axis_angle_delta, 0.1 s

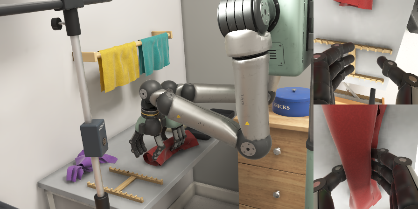R 464 10 797, 0 1 -100, -99 12 0, 26, tips 0 -34 144, 23 10 146, 0 10 145, -23 10 146. L 435 220 862, 17 0 -98, -98 -2 -17, 39, tips 0 29 145, 23 -28 146, 0 -28 146, -23 -28 147. Base. Camera -245 1092 1393, 55 -78 -31, -83 -55 -9

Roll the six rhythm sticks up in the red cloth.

right position: 0.0 0.0 0.2; gripper: 1.2; thumb: 0.0 1.0 -0.2; index: 0.0 -0.7 -0.2; middle: 0.0 -0.4 -0.1; ring: 0.0 -0.7 -0.2
left position: 0.0 0.0 0.0; thumb: 0.0 0.0 0.0; index: 0.0 0.0 0.0; middle: 0.0 0.0 0.0; ring: 0.0 0.0 0.0
base: 0.0 0.0 0.0
